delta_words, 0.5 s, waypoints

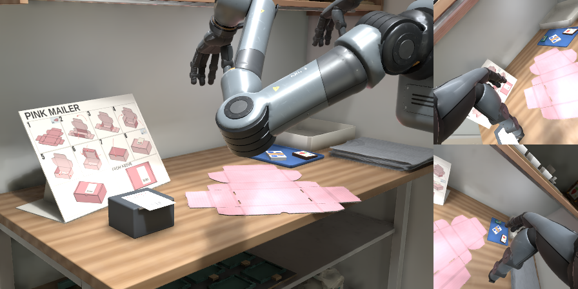R 330 56 1523, 0 100 0, -45 0 89, 96, tips 17 -13 122, 29 106 123, 6 107 125, -18 107 121. L 3 146 1271, 0 100 0, 45 0 -89, 96, tips 17 13 122, 29 -106 123, 6 -107 125, -18 -107 121. Base. Camera 1292, 0 23 97, 100 -1 0

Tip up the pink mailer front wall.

R left 23 down 16 near 13 tipnear 5 ccw 1 tipleft 5 L left 1 down 1 away 2 tipaway 0 B500500500
